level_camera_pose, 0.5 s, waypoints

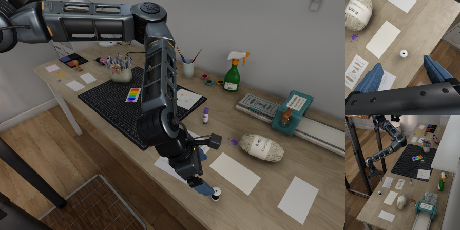R 60 473 275, 48 88 2, 4 0 -100, 94. Camera 624, -4 67 74, 100 6 0
R515618319548588502504500400094

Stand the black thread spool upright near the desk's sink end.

done
